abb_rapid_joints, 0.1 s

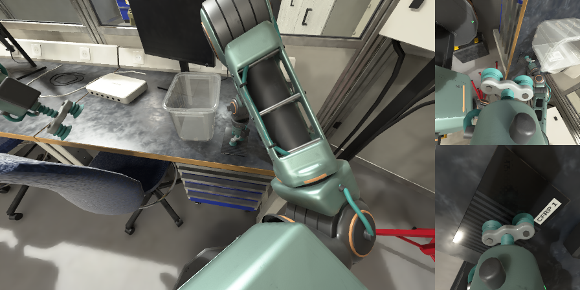R joints 133 -2 -34 117 -28 -20 164, 454 -394 6, 1 0 -100, 5 -100 0, 0. L joints 144 27 64 96 40 -59 44, 472 51 332, -9 -51 -85, 60 -71 37, 40. Torso joints 587. Camera 112 -44 544, 53 -37 -76, -58 -82 0
T_ROB_R: MoveAbsJ [133.0,-2.4,-34.0,116.5,-27.7,-20.0,163.9], vmax, fine, tool0;
T_ROB_R: g_MoveTo 0.0;
T_ROB_L: MoveAbsJ [144.3,27.0,64.2,96.3,40.3,-59.4,44.2], vmax, fine, tool0;
T_ROB_L: g_MoveTo 40.0;
Set_torso [586.7];

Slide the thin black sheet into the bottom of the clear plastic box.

T_ROB_R: MoveAbsJ [135.8,-3.2,-34.6,117.4,-27.7,-21.9,163.7], vmax, fine, tool0;
T_ROB_L: MoveAbsJ [144.5,27.2,64.2,96.6,40.3,-59.4,44.2], vmax, fine, tool0;
